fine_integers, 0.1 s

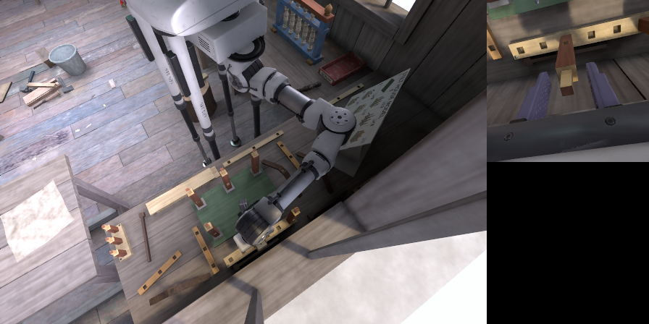R 647 -335 193, 0 1 -100, 15 99 1, 45. Base. Camera 721 -387 956, -36 24 -90, 66 75 -6
64707,-33453,19302,2375,31307,112,4496,0,0,0

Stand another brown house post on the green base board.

64705,-33452,17302,2389,31289,97,4496,4,0,0
